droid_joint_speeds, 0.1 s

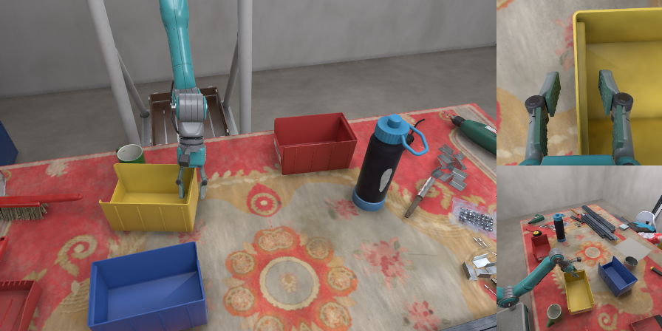R joints 0 26 102 -7 -101 10, 973 -28 97, 44 -13 -89, -23 -97 3, 44. Camera 1668 -20 853, -71 15 -69, 21 98 0

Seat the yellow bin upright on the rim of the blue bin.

[0.00, 0.00, 0.00, 0.00, 0.00, 0.00, 0.54]
